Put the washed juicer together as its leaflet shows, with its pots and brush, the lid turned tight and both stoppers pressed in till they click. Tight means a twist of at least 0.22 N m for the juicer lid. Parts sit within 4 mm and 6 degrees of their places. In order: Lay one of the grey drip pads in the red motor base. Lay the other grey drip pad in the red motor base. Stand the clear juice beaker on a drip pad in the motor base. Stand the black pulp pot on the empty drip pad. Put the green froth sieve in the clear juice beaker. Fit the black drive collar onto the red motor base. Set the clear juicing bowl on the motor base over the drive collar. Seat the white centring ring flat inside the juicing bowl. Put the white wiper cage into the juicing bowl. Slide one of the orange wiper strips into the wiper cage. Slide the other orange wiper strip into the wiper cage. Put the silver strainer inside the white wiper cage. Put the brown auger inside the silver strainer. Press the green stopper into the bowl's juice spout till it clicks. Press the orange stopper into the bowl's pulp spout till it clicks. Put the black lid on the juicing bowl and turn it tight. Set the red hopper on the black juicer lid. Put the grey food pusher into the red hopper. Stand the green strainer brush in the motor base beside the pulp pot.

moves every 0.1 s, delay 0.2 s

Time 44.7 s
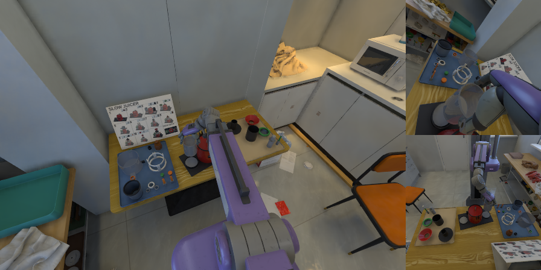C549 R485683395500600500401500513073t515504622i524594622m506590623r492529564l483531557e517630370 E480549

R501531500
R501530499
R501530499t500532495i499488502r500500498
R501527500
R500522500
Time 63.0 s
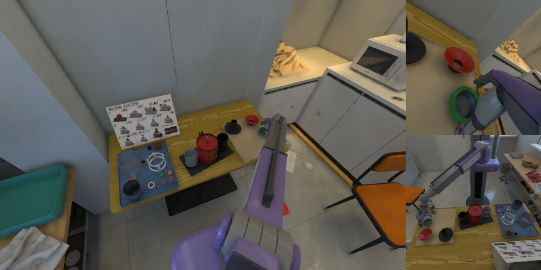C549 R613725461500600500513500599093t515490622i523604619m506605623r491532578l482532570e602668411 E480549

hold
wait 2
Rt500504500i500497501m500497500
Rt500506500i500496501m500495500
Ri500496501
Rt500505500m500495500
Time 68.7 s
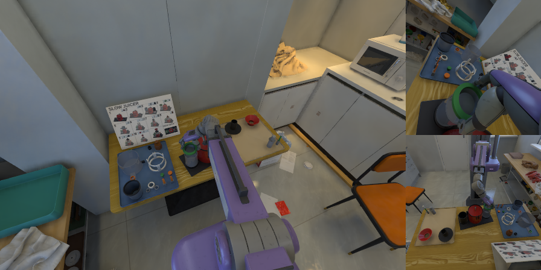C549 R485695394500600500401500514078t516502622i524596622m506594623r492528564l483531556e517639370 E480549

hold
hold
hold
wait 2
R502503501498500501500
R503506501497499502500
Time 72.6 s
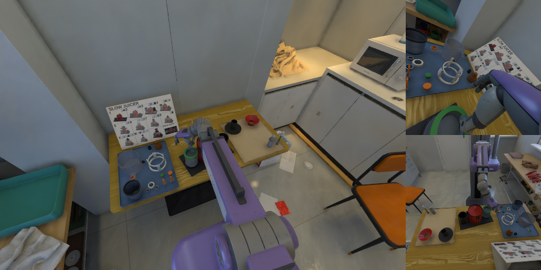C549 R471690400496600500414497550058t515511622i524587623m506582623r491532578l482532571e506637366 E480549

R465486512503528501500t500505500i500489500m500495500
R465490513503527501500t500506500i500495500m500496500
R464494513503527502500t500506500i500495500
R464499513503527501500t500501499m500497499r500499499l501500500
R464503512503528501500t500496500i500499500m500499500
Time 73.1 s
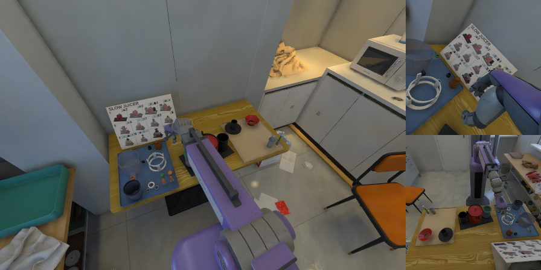C549 R454684407495600505445493583039t515520622i524574623m506573623r491532578l482532571e486633361 E480549

R464508513504528500500t500499500i500499500
R465513513504528500500t500503500
R464518514503528500500t501509498i499496499m500497499r500500499l500501500
R464522513503528500500t500502500i499500500m501500500r500501500l500501501
R464526513503527499500t500501500i500501500
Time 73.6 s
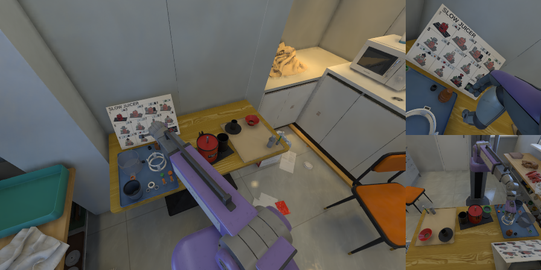C549 R437688413498599511488489599035t515522622i524571623m506572623r491531578l482532570e460638362 E480549

R465529513503527499500
R465530513503527499500m500501500
R464531513503528499500
R466532513503526499500r500499499
R469535512502524499500
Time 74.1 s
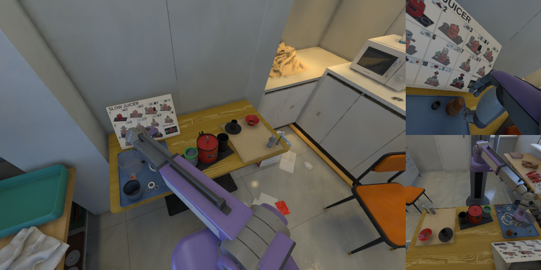C549 R419702420505599514532485593035t515523622i524572623m507572623r492532579l482532571e429651369 E480549

R477533509501518500500
R488527505501510500500
R497519501
R501512499
R501506499
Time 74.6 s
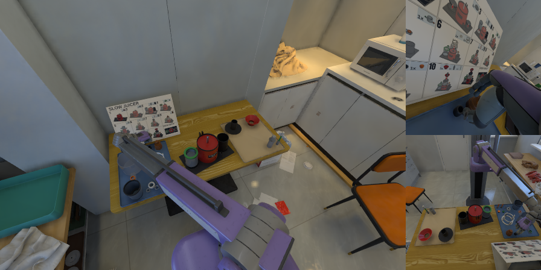C549 R410717424510598515555482581035t515523622i524572623m507573623r492531578l482532571e411666376 E480549

hold
hold
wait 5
R502498500
hold
hold
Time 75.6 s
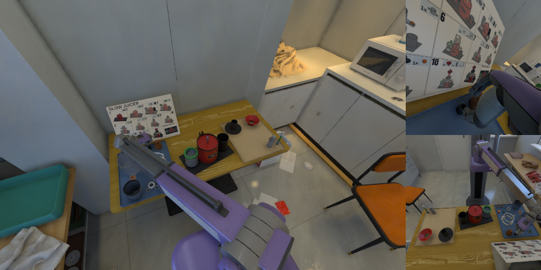C549 R410719424510598515555482582035t515523622i524572623m507573623r492531578l482532571e411667376 E480549

hold
R504508498
R506518498499500500500
R506523498
R503520499
R502516499
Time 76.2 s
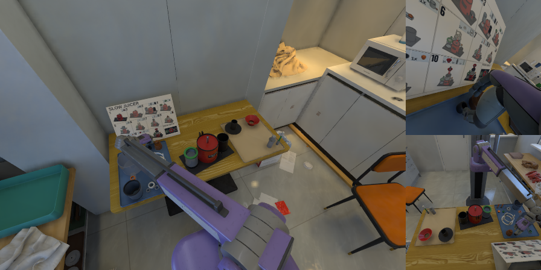C549 R411724424510598514555483582035t515523622i524572623m507573623r492531578l482532571e412672376 E480549

R501511500
hold
hold
hold
Rt500503500i500498500m500497500
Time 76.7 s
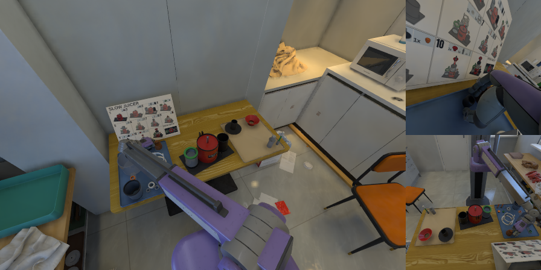C549 R412730423510599514555483582035t515523622i524572623m507573623r492531578l482532571e412676376 E480549

Rt500506500i500495500m500493500
Rt500509500i500491500m500490500
R501499499t500504500i500491500m500495500
Rt500503500i500496500m500496500
Rt500499500i499500500m499500500
Rt500508498i499497499m500496499r500500498l501500499
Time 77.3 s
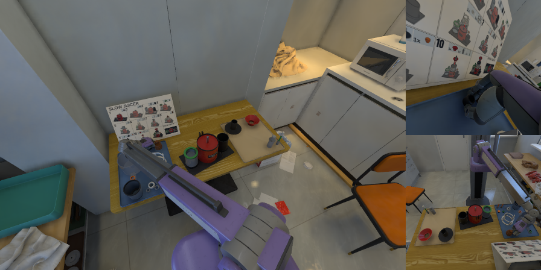C549 R412730423510599514555483582020t515529622i524564623m507564623r492531578l482532571e412677376 E480549

Rt501515495i499492498m499493497r500499496l501499496
R501499500t502520492i499489497m500490496l502499496
Rt502518493r500499496l502499496
Rt502518493i498488497m500491497r500499496l502500496
Rr500499496l501499496
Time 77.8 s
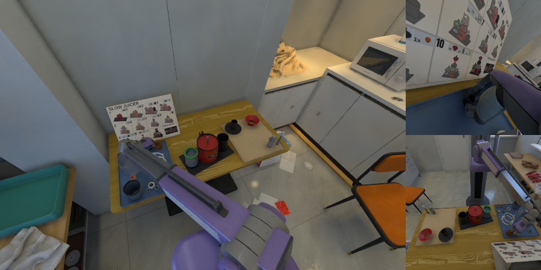C549 R412730423510599514555483582014t515533621i524563623m506561622r492530575l483531566e412677376 E480549

Rr500499496l501499496
Rr500499496l500499496
hold
R501496499r500499496l500500498
R501482499r500499496l501501498
R502465499
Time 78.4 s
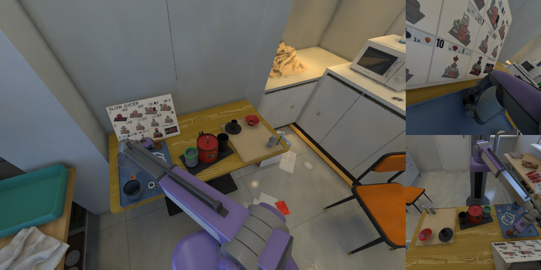C549 R412730423510599514555483582014t515532621i523563623m507560622r492529569l483530560e412676376 E480549

R508451499i499489497m499493496r500500496l500501498
R516447498500502501500
R530452496500504500500
R542461494500505500500
R552470493500506500500t503518493i497487497m500494498r500501498
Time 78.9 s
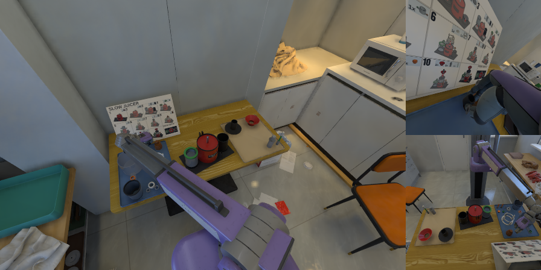C549 R415711423509599514556483581014t515532621i524563623m506560621r492528565l483531556e418658375 E480549

R555475493500507500500
R557478493500507499500
R557479493500507499500i498489497
R557479493500507500500t503516495i498490498m500497499
R557479493500507500500t502513496i498492498m500498500
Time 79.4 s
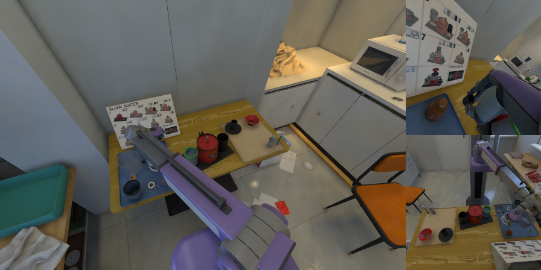C549 R440698420511599513564483575013t515532621i524563623m506558621r492529564l483531556e439647372 E480549

R557480492500507499500t502511496i498493498m501499500
R557479492500507499500t502509497i499494499m501500500
R556479492500508499500t502507498i499495499m501500500l501500501
R557479493500508499500t501507498m500501500r499500500l501500502
R557480493500507499500t501508498m500499500
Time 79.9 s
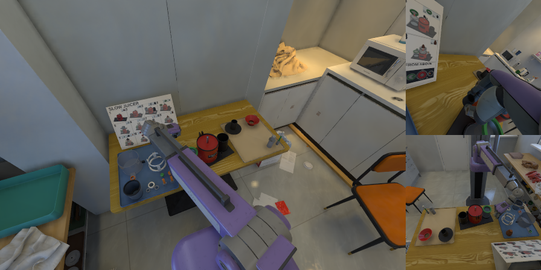C549 R467689416512599511572483567015t516531622i524563623m506559622r492529564l483531556e460639369 E480549

R557479493500507500500t501509497i499494499
R557479492500507500500t501511497m500497499
R556480493500507499500r500500498
R554484493500507499500t501510497m500498499
R549489494500506499500t501509497
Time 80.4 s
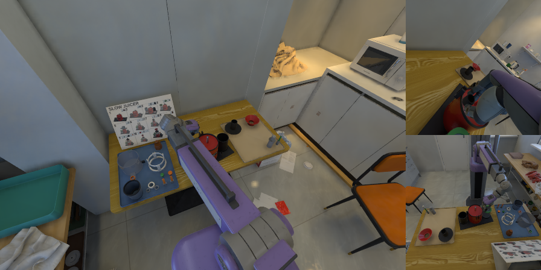C549 R494679412513599510580484558015t516531622i524563623m506560622r492529565l483531557e482630366 E480549

R534501495500504499500t501508497i499495499
R516510498
R504513499t501509497
R501509500t502512497i499494499m500497499
R500504500t502513496i499493499
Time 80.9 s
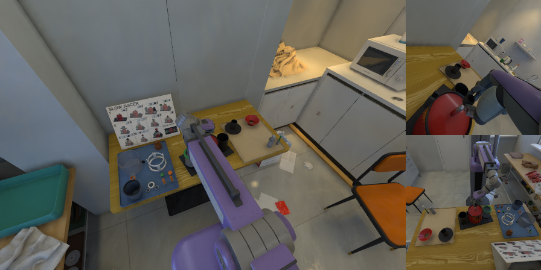C549 R510678410515599509583483553016t515531622i524563623m506560622r492529564l483531557e492631365 E480549

Ri499492498m500496498
Rm500497499
R501500499t501511496i499493498l501500500
Rt501512496
Rt502514495i498491498m500496498
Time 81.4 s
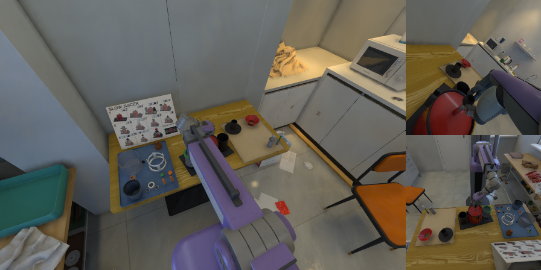C549 R510680410515598509583483553015t516531622i524563623m506560622r492529564l483531557e492632365 E480549

Rt502515495i498490498m499494498
Rt502516494l500500501
hold
Rt502514495i499492498m500497498
Rt501512496i499493498
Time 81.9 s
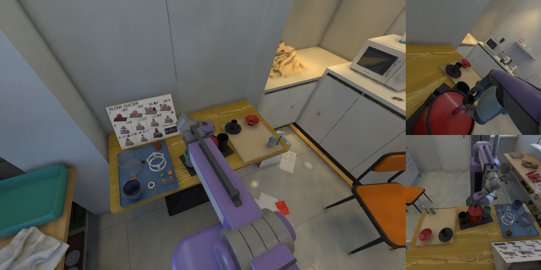C549 R510680410515598509583483553014t516532622i524563623m506559622r492529564l483531556e492632365 E480549

Rt501510497i499494499m501498499
Rt501511496i498492498
Rt502515495i498490498m500495499
Rm500495498
Rt502514495
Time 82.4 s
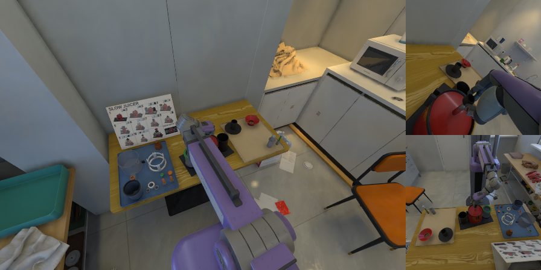C549 R510680410515598509583483553015t516532622i524563623m507560622r492529564l483531557e492632365 E480549

Rt501512496i499492498m500496498
R501501498500500502500t501509497i499494499m500498499
R501503497500500504500i499495499m500499500
R501507496500500504500t501509498
R501510498t501509497
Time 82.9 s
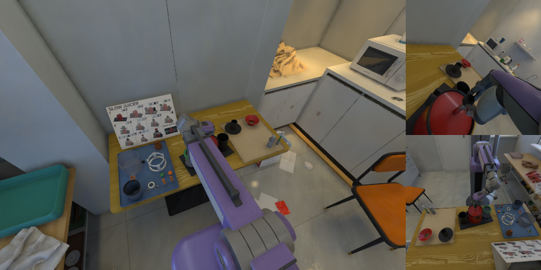C549 R510680410514599509583484553015t516531622i524563623m507560622r492529564l483531557e493632365 E480549

R501515499
R501521500t501508497l501500501
R501524500r500500499
R500524500t501509498l501500502
R500520499t502511497i499494499m499497499l501500501
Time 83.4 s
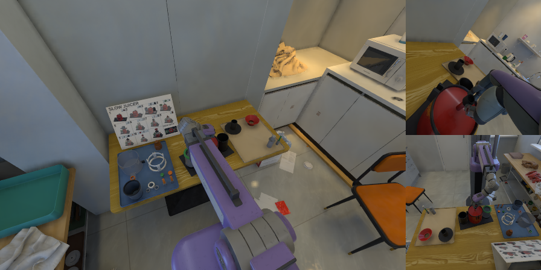C549 R510688409511599509584486553015t515531622i523563623m507560623r492529564l483531557e493639364 E480549

R500515499t502512496i499493498m499496498
R500509500t502510496m500497498
Rt501509497
R501500500t501512496i499491498m500496498
Rt502518493i498488497m500492497
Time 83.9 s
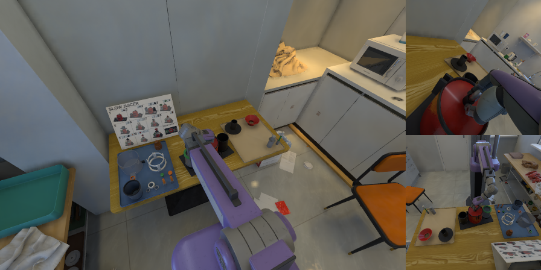C549 R510696409511599509584486553015t516532621i524564623m506560622r492529564l483531557e493644365 E480549

Rt503519493i498487497
Rt502515495i498490498m500494498
Rt501505498i500497499m499498499r500500499
Rt500499500i500501500m500501500r499500500l499500500
Rr499500500l499500500
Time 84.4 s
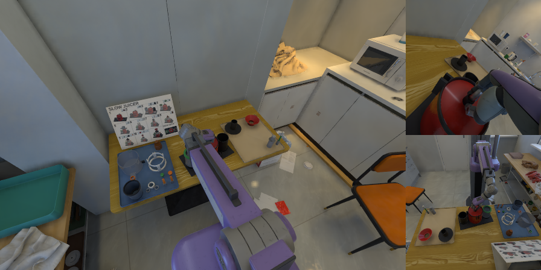C549 R510696409511599509584486553014t515532621i523563623m507560622r492529564l483531557e493644365 E480549

Rt500499500i500501500m500502500r500500499l501500500
Rt500499500i500501500r501500500l501500500
Rt500497500i500503500m500503500
Rt500493500i500508499m500508500r500500503l500500502
Ri500506499m500509500r499500503l500500508
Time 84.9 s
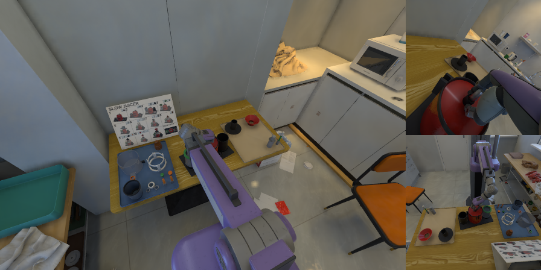C549 R510696409511599509584486553019t515530621i524566623m506562622r493529564l483531556e493644365 E480549

Rr499501509l500499508
Ri500501500l500501507
Rl500501503
Rr500501503l500501502
Rr500501503l500501502
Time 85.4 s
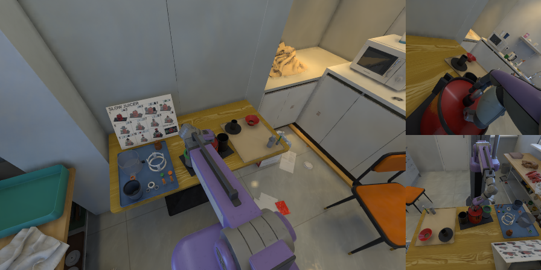C549 R510696409511599509584486553034t515523621i524572622m506572622r492529573l482531565e493644365 E480549

Rr499502503l500501505
hold
Rl500501502
Rl500500502
R501492499t500502500i500499500m500498500
R501478499i500501500m500499500l500500501
R500465500t501509498i499497500m500497499r500499497l501500499
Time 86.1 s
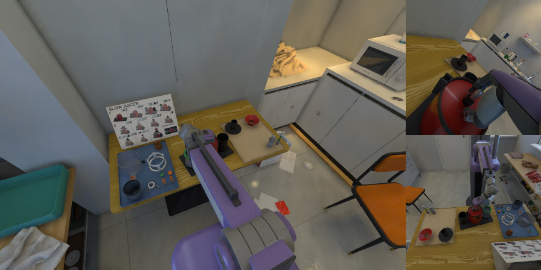C549 R510696409511599509584486553034t515523621i524572623m506572622r491532578l482532570e493644365 E480549

R500459500t500501500i500499500m500500501r500499500l500500501
R493463499499500501500t500502500m500499500r500499500l500500501
R480471498498498503500t500508498i500496499m500495499r500499497l501500498
R464485497497497504500t500498501i500499500m500500501r500500499l501501501
R452498496496495505500m500502500
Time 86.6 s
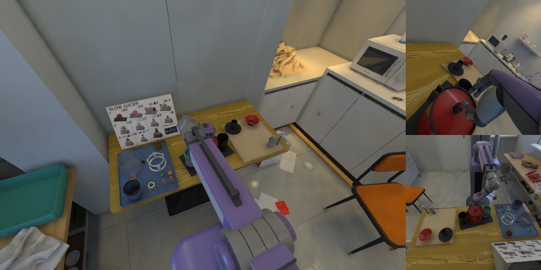C549 R508680409510599508584487553027t515528621i524571623m506570623r491531578l481532570e491630364 E480549

R445508495495495507500m500503501
R444512495495494507500
R444512496494495507500
R444512496494495507500
R443512496494495508500
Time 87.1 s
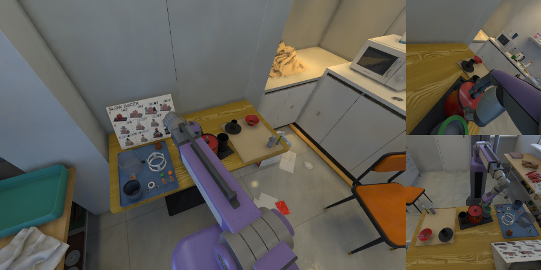C549 R484681407501600502580498560029t515526622i524570623m506570623r491531578l482532570e475629365 E480549

R443513495494494508500
R444512495494494507500
R444512495494494507500
R444512496494494507500
R444512496494495507500
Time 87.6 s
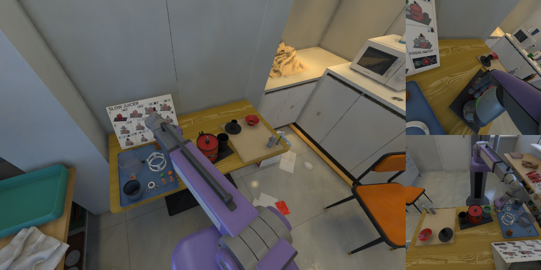C549 R456687405491599491574513566029t515526622i524570623m506570623r491531578l482532570e456631368 E480549

R445512496494495507500
R444512496494495507500
R444512496494494507500
R444512496494494506500
R445512496493495506500
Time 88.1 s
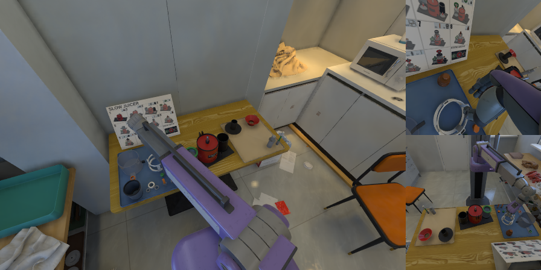C549 R428693402482596480566527570029t515526622i524570623m506570623r491531578l482532570e437635372 E480549

R448511496494495506500
R457511497495496506500
R471511498497497504500
R486510499498499502500
R495508499
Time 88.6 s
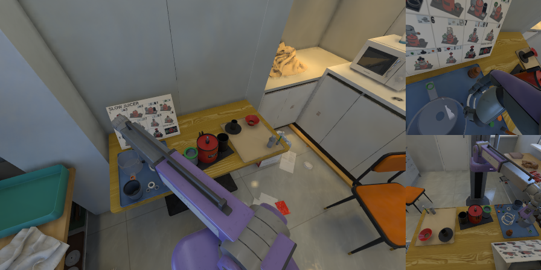C549 R403699400476592469557539572029t515526622i524570623m506570623r491531578l482532570e420639376 E480549

R500505499
hold
hold
hold
hold
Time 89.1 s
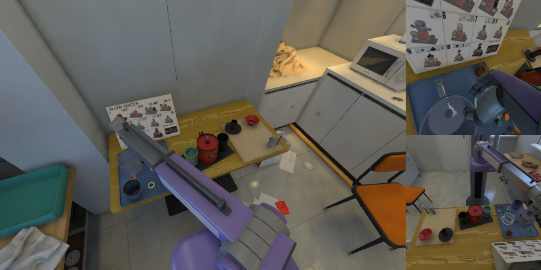C549 R401702400475592468557540572029t515526622i524570623m506570623r491531578l482532570e419641376 E480549

hold
hold
hold
R501498500
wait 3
R502508499500499501500
R502518498
R502524498
R501521498
R501515499
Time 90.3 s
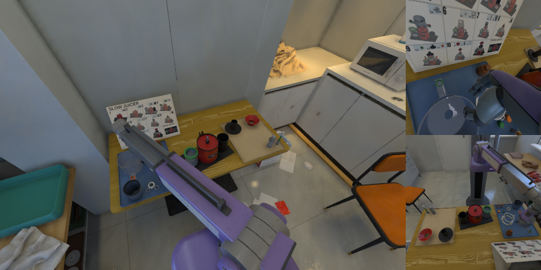C549 R401708400475591468556541572029t515526622i524570623m506570623r491531578l482532570e419646376 E480549

R501510499
R501505500
hold
R501499500
hold
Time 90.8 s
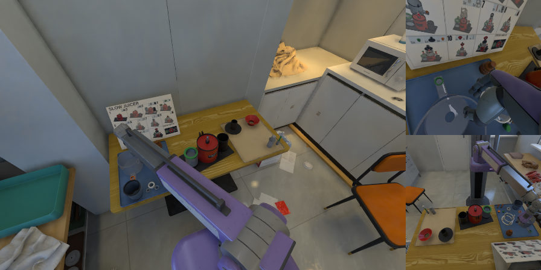C549 R401713400475591468556541572029t515526622i524570623m506570623r491531578l482532570e419651376 E480549

hold
Rt500504500i500499500m500496500
Rt500506500i500497500m500495500
Rm500494500
Rt500505500i500497500m500495500
Rt500504500i500497500m500495500
Rt500504500i500497500m500494500
Rt500504500i500497500m500494500
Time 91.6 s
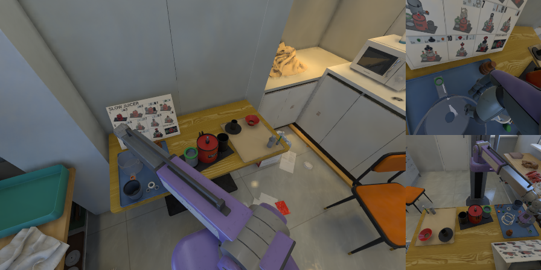C549 R401713400475591468556541572017t515532622i524566623m506563623r491531578l482532570e419651376 E480549

Rt499504500i500497500m500494500
Rt499504500i500497500m500494500
Rt500504500i500497500m500494500
Rt500504500i500497499m500500499
R501499499t500499500i500496499
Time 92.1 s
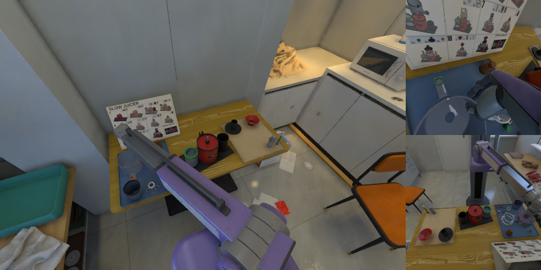C549 R401713400475591468556541572006t515538622i524562623m506555624r491531578l482532570e419651376 E480549

hold
Ri500501500
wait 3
Ri500502501
Rt502516493i499497499m499492496r500499498l501500499
Rt505531483i498489496m499485492r500499496l501499497
Rt507539474i497482493m498479488l502499496
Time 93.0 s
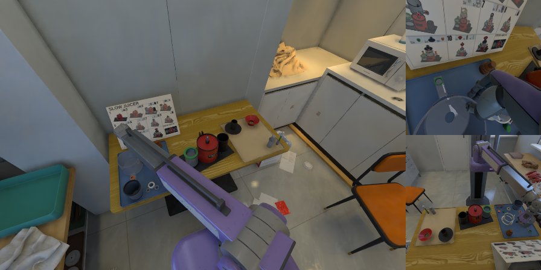C549 R401713400475591468556541572006t515538622i524561622m506556623r491531578l482532570e419651376 E480549

Rt506536476m497479487r500499496l502499496
Ri498487495r500499496l502500496
Rr500499496l501499496
Rr500499496l501499496
Rr500499496l500499496
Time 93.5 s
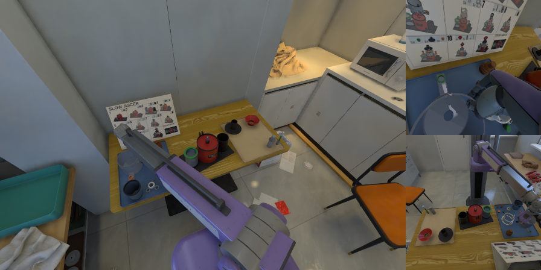C549 R401713400475592468556540573000t516543621i523556621m506554622r491530573l484531564e419651376 E480549

Rr500499496
R501496500r500499496
R501481499r500500496l501501498
R502464500t505534476i497486494r500500496
R507450500499497500500
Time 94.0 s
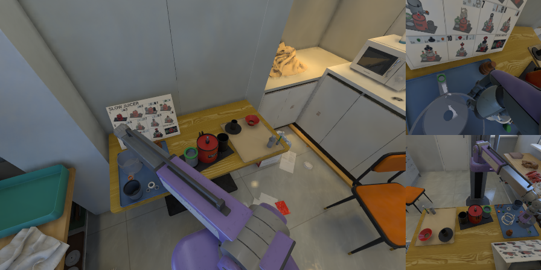C549 R401712400475592468556540573000t516543621i523556621m506554622r492528568l483530559e419649376 E480549

R514444502499493500500t504534476m498480488r500500496
R525446505499487501500
R535452507500481501500
R544460509500476501500
R547464509500474500500
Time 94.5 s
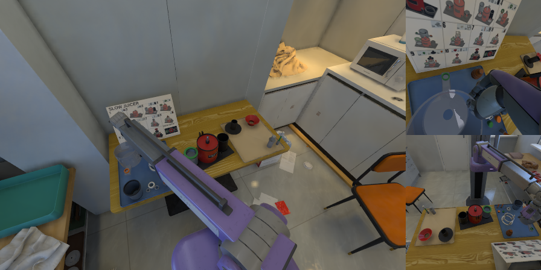C549 R408689401479591465547540579000t516543620i521557621m506553622r492528565l484531556e428628377 E480549

R548467509499473500500t503534477i499484493l500500501
R548469509499473500500
R548471509499473500500
R548473509500474500500
R548475509500473500500
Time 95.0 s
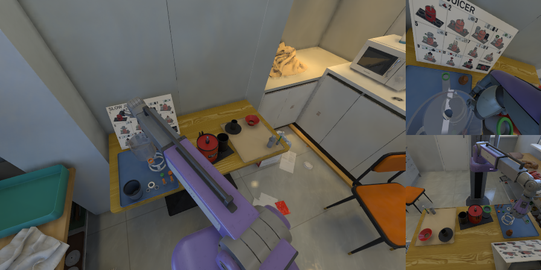C549 R430673405496591460509540591000t516543620i521557621m506553622r492528565l483531556e451615380 E480549

R549477509500473500500
R549480509499473500500
R549483508499473500500t502534477i500484494
R549485508499473500500
R549487508500473500500
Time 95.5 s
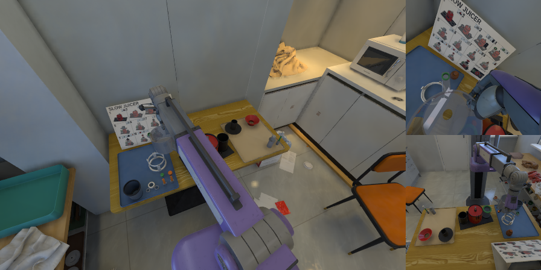C549 R454663410514592462468540586000t516543620i521557621m506553622r492528565l483531556e474607384 E480549

R549490508500473499500i497487495
R549491508499473499500
R549492508499473499500
R549493508499473500500
R548497507500474500500
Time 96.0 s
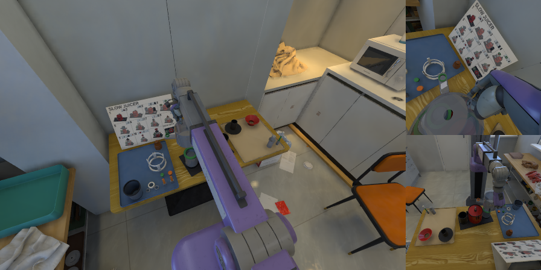C549 R477658414529592472434540563000t516543621i523556621m506554622r492528565l483531556e494604390 E480549

R543501506500477499500
R530508504500484499500
R514514502499492499500
R504513500
R501508500
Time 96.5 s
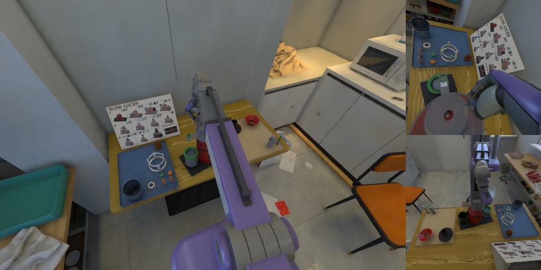C549 R496660417536592485415540536000t516543621i523556621m506554622r492528565l483531556e508606394 E480549

R501503499
hold
hold
Rt502534478i497486495
hold
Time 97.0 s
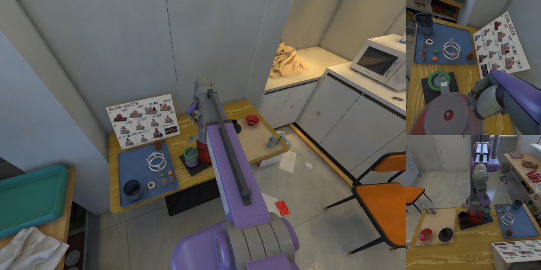C549 R497663417537592484415540535000t516543621i523556621m506554622r492528565l483531556e509608395 E480549

hold
Ri499485494
hold
hold
R500499498t502534477i497487495
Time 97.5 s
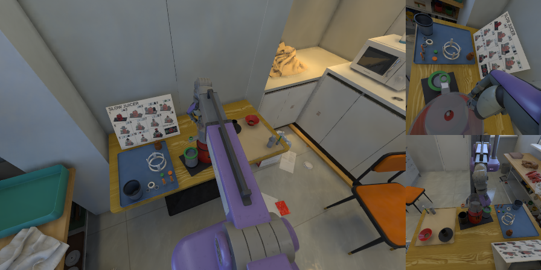C549 R497663417537592484415540535000t515542621i523556621m506553622r492528565l483531556e509608394 E480549

hold
R500498499500500499500
R501498500
hold
R501501498
